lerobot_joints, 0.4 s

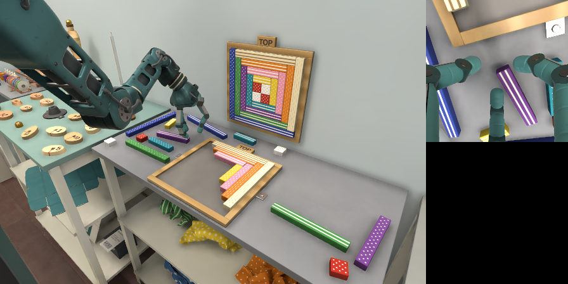R joints -54 30 75 -42 -91 -116, 427 334 50, 4 -9 -100, -96 29 -7, 44, tips 0 -30 152, 26 15 152, -26 15 152. Torso joints 689. Base. Camera 216 -421 472, 31 80 -52, 93 -38 -3
{"j1.pos": -54.2, "j2.pos": 29.7, "j3.pos": 74.7, "j4.pos": -42.2, "j5.pos": -90.7, "j6.pos": -116.4, "grip.pos": 30, "thumb_x.pos": 0.0, "thumb_y.pos": -29.9, "thumb_z.pos": 152.4, "index_x.pos": 26.1, "index_y.pos": 15.1, "index_z.pos": 152.3, "middle_x.pos": -26.3, "middle_y.pos": 15.2, "middle_z.pos": 152.3, "t1.pos": 688.8, "forward.pos": 0.0, "left.pos": 0.0, "turn_left.pos": 0.0}

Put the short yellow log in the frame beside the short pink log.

{"j1.pos": -59.9, "j2.pos": 40.3, "j3.pos": 55.5, "j4.pos": -33.8, "j5.pos": -73.2, "j6.pos": -123.3, "grip.pos": 29, "thumb_x.pos": 0.0, "thumb_y.pos": -29.8, "thumb_z.pos": 152.4, "index_x.pos": 26.0, "index_y.pos": 15.4, "index_z.pos": 152.2, "middle_x.pos": -25.7, "middle_y.pos": 15.0, "middle_z.pos": 152.3, "t1.pos": 688.8, "forward.pos": 0.1, "left.pos": 0.0, "turn_left.pos": 0.0}
